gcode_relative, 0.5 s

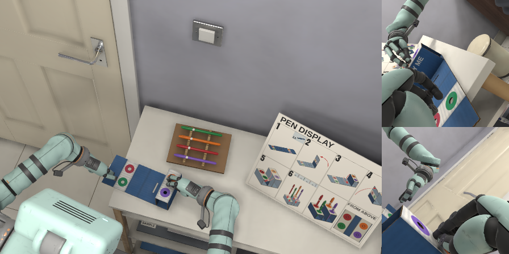R 444 -51 77, 13 65 -75, 14 74 66, 0, tips 11 44 100, 18 47 107, 3 52 110. L 406 166 30, 17 -18 -97, 2 98 -17, 28, tips 13 -11 91, 13 -67 92, 5 -37 62. Base. Camera -126 -296 1678, 44 15 -89, 38 -92 3

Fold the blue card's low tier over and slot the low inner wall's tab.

T2 G91 G1 X1.7 Y-7.9 Z-23.9 A0.0 B-0.2 C0.5 S28.1
